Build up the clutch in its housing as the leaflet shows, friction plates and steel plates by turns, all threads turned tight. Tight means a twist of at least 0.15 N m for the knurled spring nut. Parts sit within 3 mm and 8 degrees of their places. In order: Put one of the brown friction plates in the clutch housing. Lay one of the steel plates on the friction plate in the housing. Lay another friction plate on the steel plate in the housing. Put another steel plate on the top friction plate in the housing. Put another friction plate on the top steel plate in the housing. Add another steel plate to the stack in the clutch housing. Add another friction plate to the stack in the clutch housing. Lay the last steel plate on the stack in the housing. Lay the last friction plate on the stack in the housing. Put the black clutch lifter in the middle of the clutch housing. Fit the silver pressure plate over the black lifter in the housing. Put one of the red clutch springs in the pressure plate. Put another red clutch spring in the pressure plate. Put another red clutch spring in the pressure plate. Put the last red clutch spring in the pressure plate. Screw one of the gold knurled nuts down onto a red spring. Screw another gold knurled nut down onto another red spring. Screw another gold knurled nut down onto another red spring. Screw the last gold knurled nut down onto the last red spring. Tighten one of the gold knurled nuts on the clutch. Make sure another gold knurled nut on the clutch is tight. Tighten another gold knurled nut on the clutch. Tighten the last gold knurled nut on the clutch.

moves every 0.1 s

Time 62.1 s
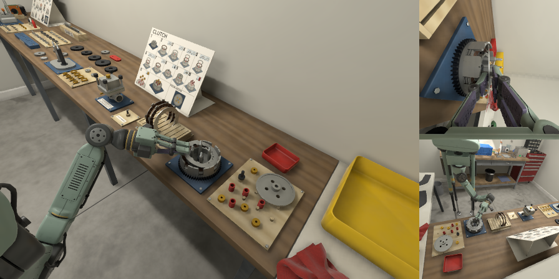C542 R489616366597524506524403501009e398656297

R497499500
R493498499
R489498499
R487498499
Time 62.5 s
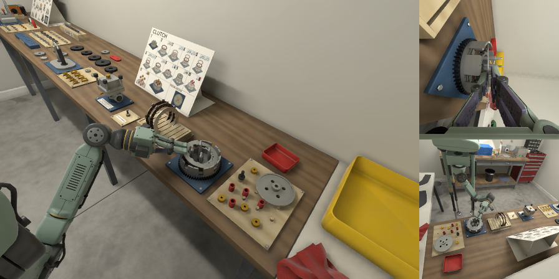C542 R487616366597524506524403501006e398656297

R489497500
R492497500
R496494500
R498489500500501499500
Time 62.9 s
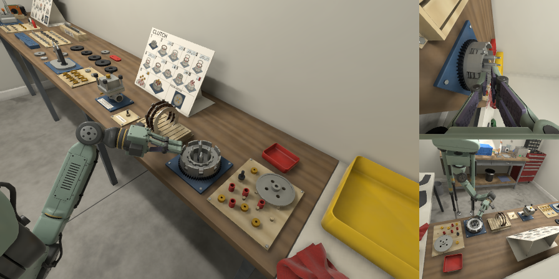C542 R483614366597524506524403501007e396655297

R499484500500501498500
R499481500500500497500
R499484500
R499489500500500498500
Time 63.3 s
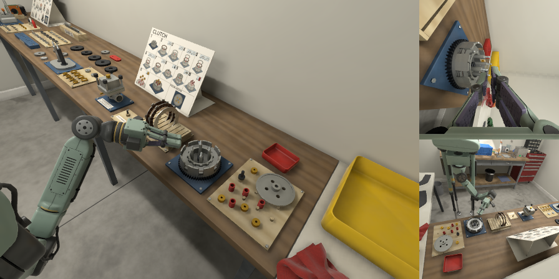C542 R482607366597522505522402501007e393652300

R500495500
hold
hold
R492492508505503508504
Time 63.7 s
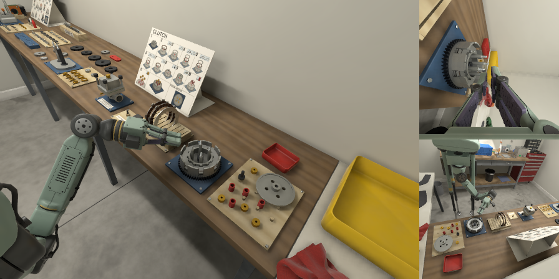C542 R482606366598521505521402501007e393652301

R484483516510506517500
R477475523515508523500e461438558
R474472527518509526500e469430557
R474474531520510529500
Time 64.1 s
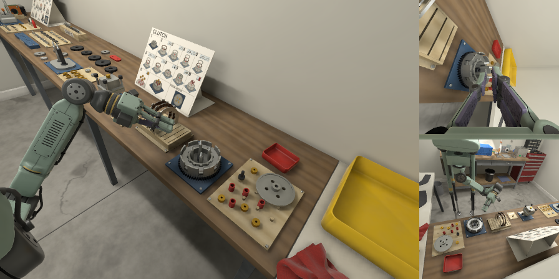C542 R474597375587548502548415479011e378629322

R473479535521510531500
R474489538521510532500
R476498540521510532500
R477505541521510531500
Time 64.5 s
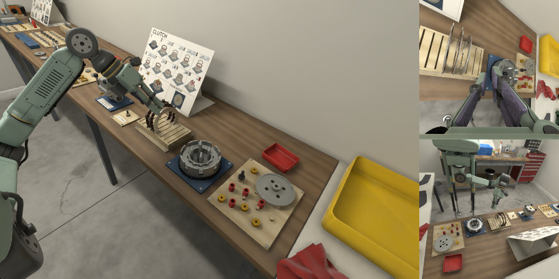C542 R463591390558581510573454449011e374598338

R477507542520510530500
R481507534516507525500
R487506525513505518500
R493504513508503510500
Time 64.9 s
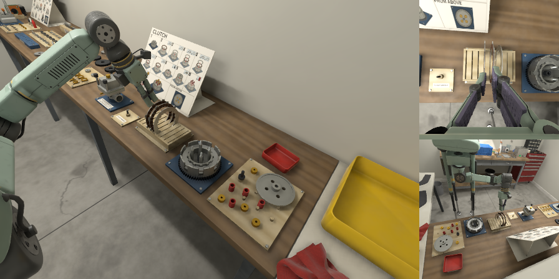C542 R455593405529592526575496434011e376583342

R497502505503501504500
hold
hold
hold
hold
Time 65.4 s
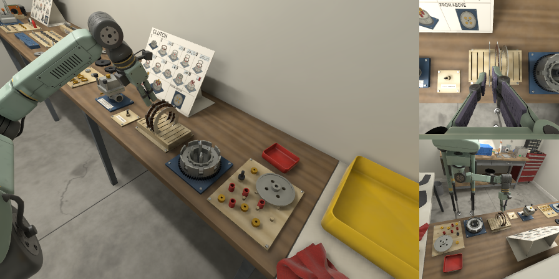C542 R454594406526592528574500433011e376582343

hold
R500501500
hold
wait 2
R502504501
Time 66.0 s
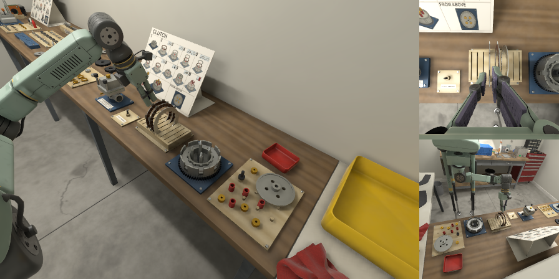C542 R454594406526592528574500433011e376583342

R503509502501500499500
R504514504
R504516505
R504514505
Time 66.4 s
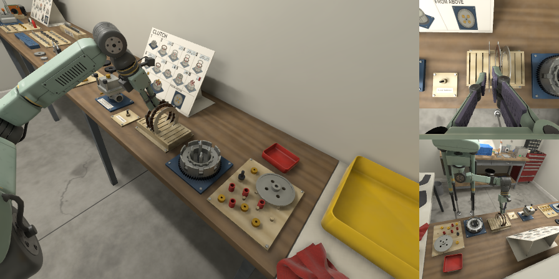C542 R456600408526592529574500433011e376586342

R504512504
R502507502
R501504501500500500489
hold
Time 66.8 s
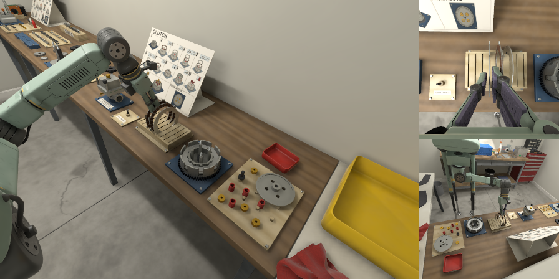C542 R457603409526592529574500433007e377588342

R500500500499500501500
hold
hold
hold
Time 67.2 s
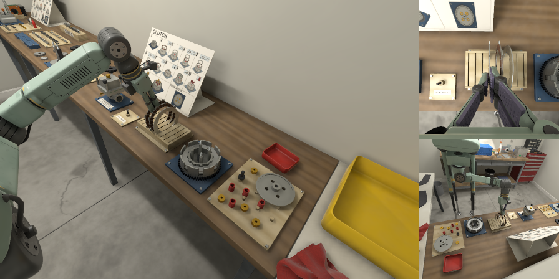C542 R457603409526592528574500433002e377587343

R500486499
R498471497501500499500
R492458491504500497500
R485450484506500495500
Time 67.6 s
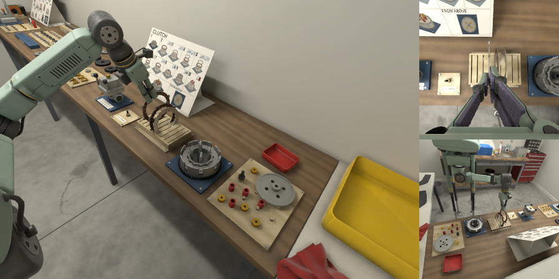C542 R455590406528591532574500433002e376582343

R481446480507500493500
R482446478506500492500e476479479
R493459474501498488500e481487483
R505470470494497482500e490502490
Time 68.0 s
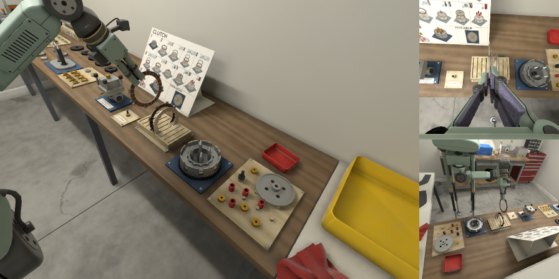C542 R450570396540584537575493434002e367575335

R521489468485495477500e498521497
R532504469479494474500
R538516470477494472500
R538522471477494472500
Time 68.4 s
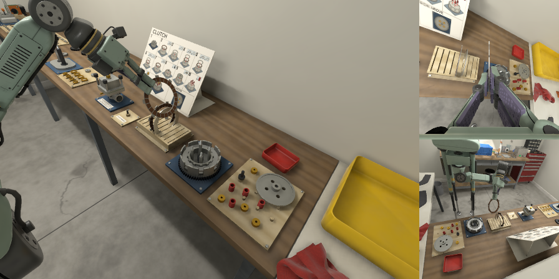C542 R465573381570569517567443452002e368594334

R539529472476494472500
R539534474476494472500
R538537476476494472500
R536539476477494473500
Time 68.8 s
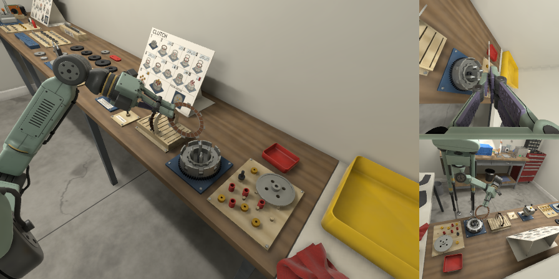C542 R479586372590543507543412480002e373618327

R530542480480495477500
R523543486485497482500
R515537491490498488500
R508527495494499494500
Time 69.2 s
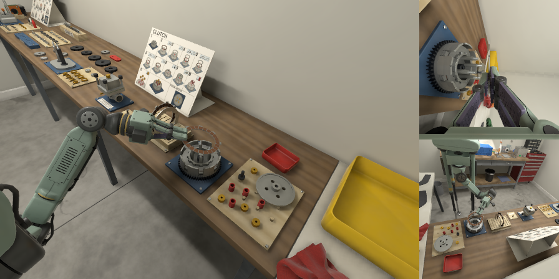C542 R488602366598521505521402500002e388646307

R502514498
hold
hold
hold
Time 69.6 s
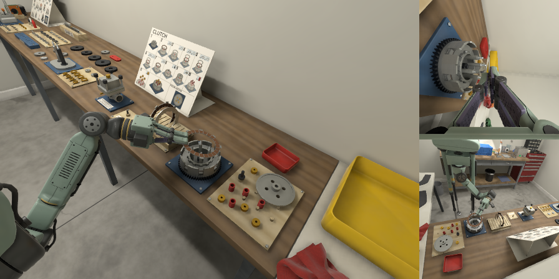C542 R488605366598521504521402501002e390649304

hold
hold
hold
R500499500
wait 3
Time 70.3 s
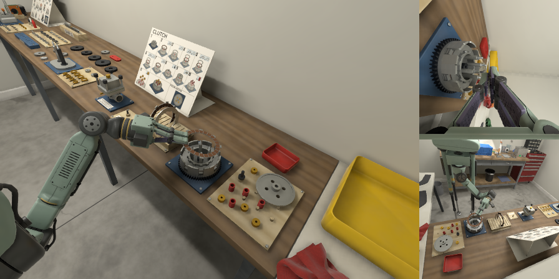C542 R488604366598521504521402501002e390649305

R500505500500499499500
R500510500
R500514500
R500516501
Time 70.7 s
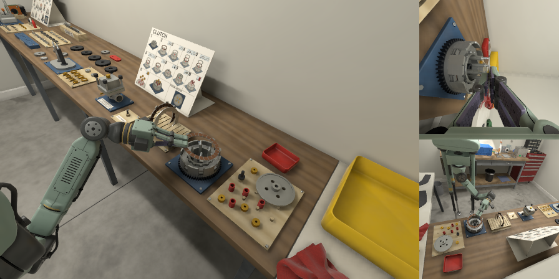C542 R488610366598520505520402501002e394652300

R500516500
R501514500
R500511500
R500508500
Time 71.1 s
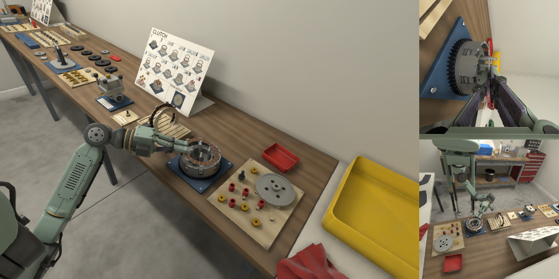C542 R488614366598520505520402501002e396654297

R500505500
R500503500500500500510
R500502500
R500501500500500501505
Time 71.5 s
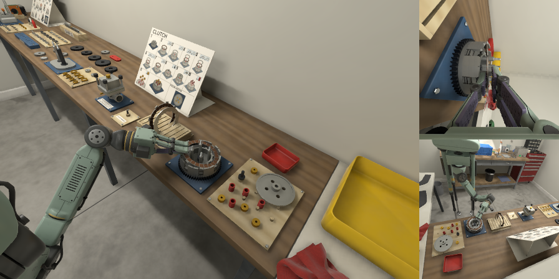C542 R488615366598520505520402501012e397655296

hold
R499501500
R496499500
R493498500
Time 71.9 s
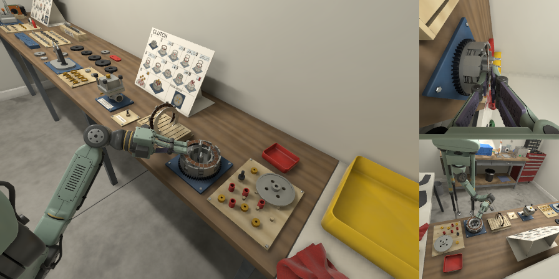C542 R487615366598521505521402501006e396655296

R490498499
R488498499
R489498499
R493497500
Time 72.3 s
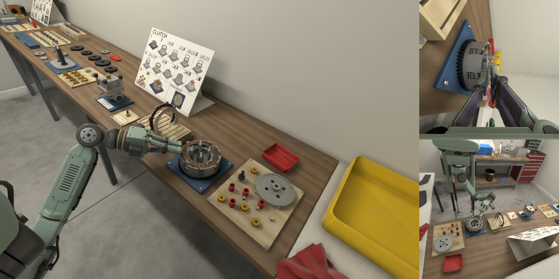C542 R482615366598521506521402501006e395655295

R497494500
R499489500
R500484500
R500482500
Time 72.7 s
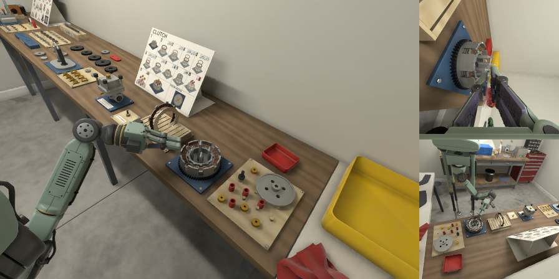C542 R482609366598521505521402501006e392653298

R500485500
R500490499
R500495500
hold
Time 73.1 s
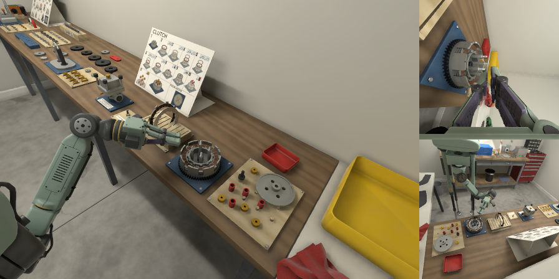C542 R482606366598521505521402501006e390650301

hold
R500500500
R499499501501501501505
R494492506505503507500
R488484512510505515500
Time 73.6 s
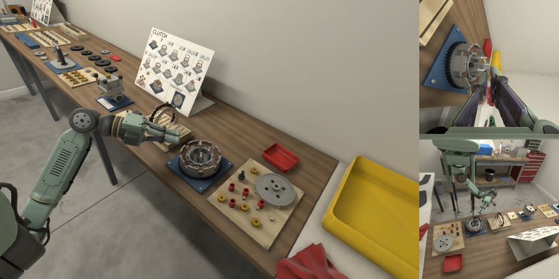C542 R480603368595531503531405493006e383642309

R483475518515508523500e464439557
R481471522519510528500e469425562
R481474525520510530500
R481481528521510531500
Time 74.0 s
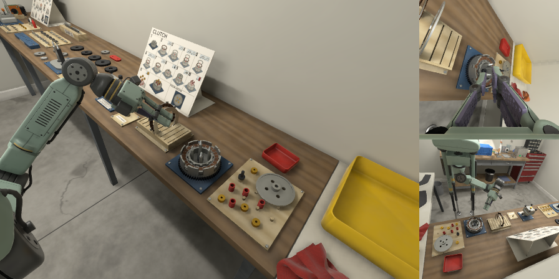C542 R472593377578563504560428466011e374618327

R482491532521510532500
R484501534521510532500
R485507535521510531500
R486509533520510529500
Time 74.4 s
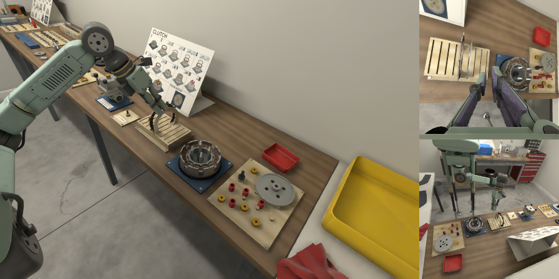C542 R466593391544588517576474440011e374591340

R488509528517508525500
R492507520512505518500
R495504511507502509500
R498502504503501503500
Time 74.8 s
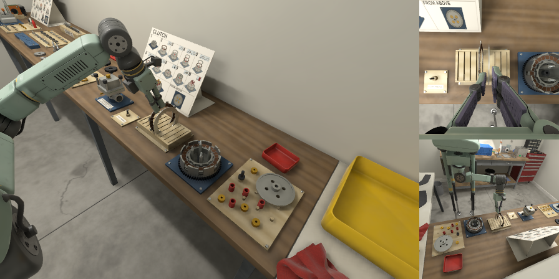C542 R463595399526592528574500433011e376581343

hold
hold
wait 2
R502505501
R503510503500499499500
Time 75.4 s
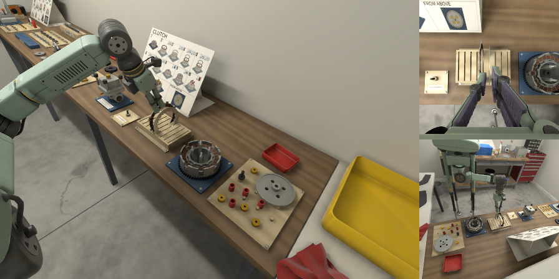C542 R463596399526592529574500433011e376581343

R504514504
R504516505
R504514504
R504511504
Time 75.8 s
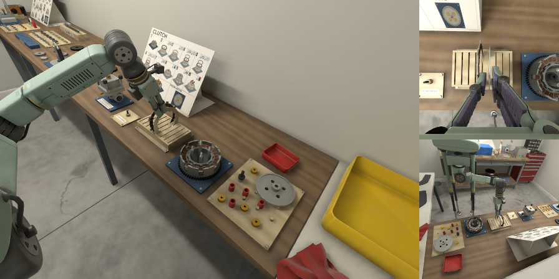C542 R465602401527592529574499433011e377585343

R503507502
R501504501500500500489
R500501500500500501500
hold
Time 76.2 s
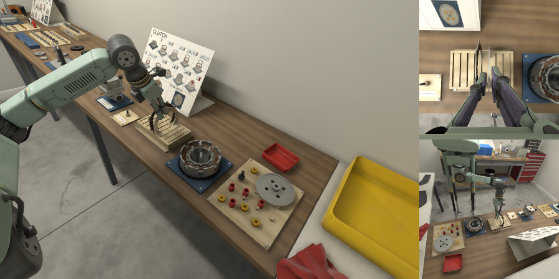C542 R465604401526592529574500433004e378585344

R500500500
hold
hold
hold
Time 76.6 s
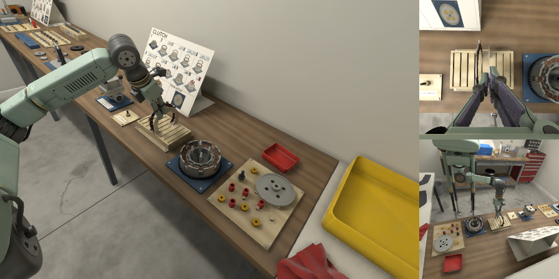C542 R465604401526592529574500433002e378585344

hold
R500487500
R501472499499500499500
R505461492495498494500
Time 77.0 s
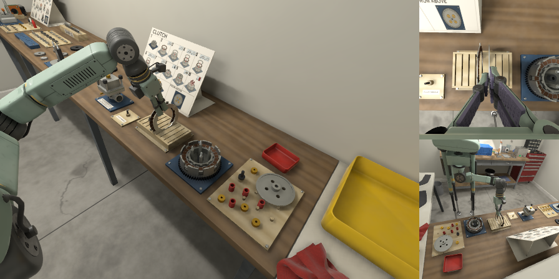C542 R465599401526592528574499433001e378582344

R510460484491496487500
R515469475487493479500
R519482468483491474500e498532495
R521490465481491471500
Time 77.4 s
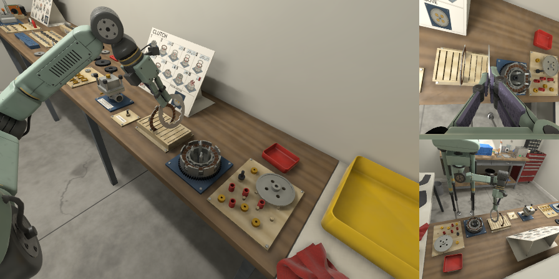C542 R471586391548586516576468443001e378585344

R522494465481491471500
R521501468481491471500
R520509470481491471500
R519516471480491470500
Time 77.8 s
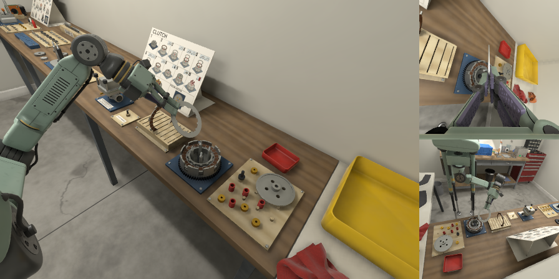C542 R480586378579561504559426468001e378609336

R518522474481491472500
R516531478483492474500
R514537481485493477500
R510532488490495485500
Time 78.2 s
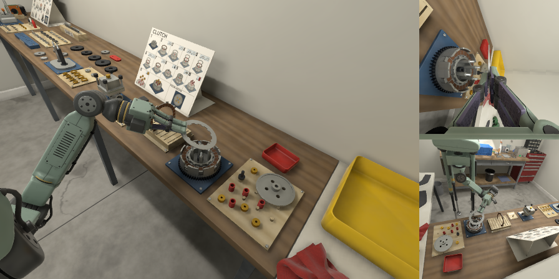C542 R487598368596528504528404495001e387642314

R506524493494497492500
R502513497498499497500
hold
R500501500
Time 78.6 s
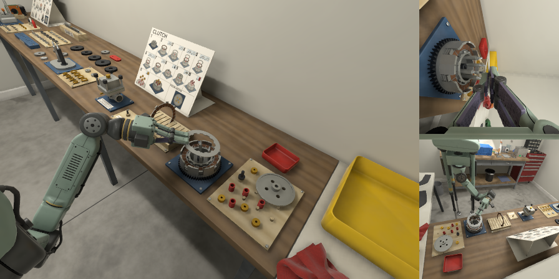C542 R488604366598521505521402501001e394651304

hold
R500501500
R500505501
R500509501499501500500
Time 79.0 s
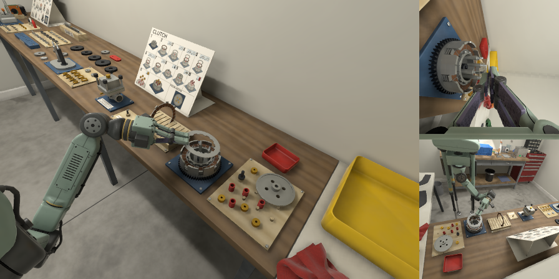C542 R489606366598521505521402501001e395652304

R500514501
R500517501
R500517500
R500515500
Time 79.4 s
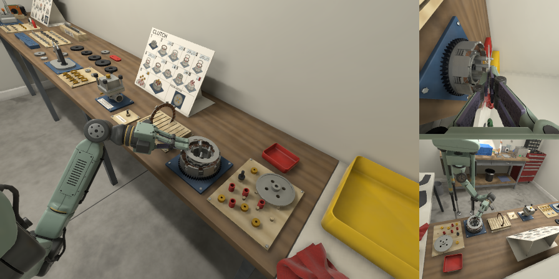C542 R489612366598521504521402501001e398655300

R500511500
R501508500
R500506500
R500504500500500500510
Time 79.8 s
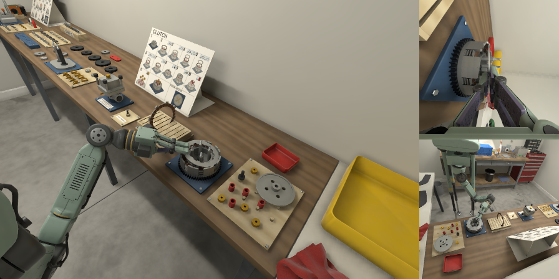C542 R489616367598521504521402501001e400657297

hold
hold
R500501500
R499502500
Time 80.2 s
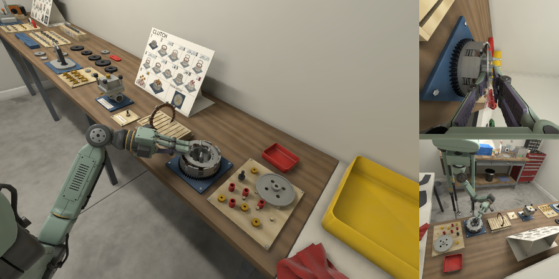C542 R489616366598521504520402501014e400657297

R496502499500500500493
R493500499
R489499500
R488497500
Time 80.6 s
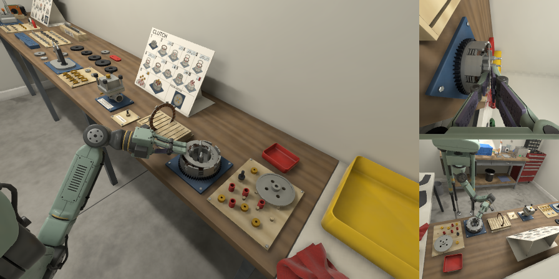C542 R486616366598520504520402501006e400657296

R490497499
R493498500
R496494500
R499489500
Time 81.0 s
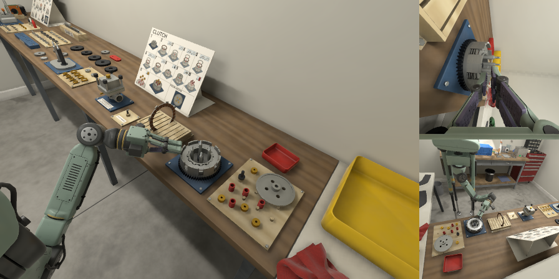C542 R483614366598521504520402501007e398656296

R500483499
R500481499
R499484500500499500500
R500489500
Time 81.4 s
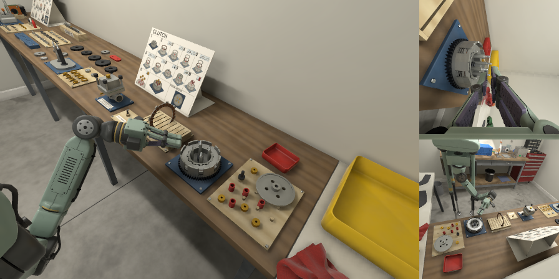C542 R483607366598521504521402501007e394653301

R500494500
hold
hold
R493493507505503508504
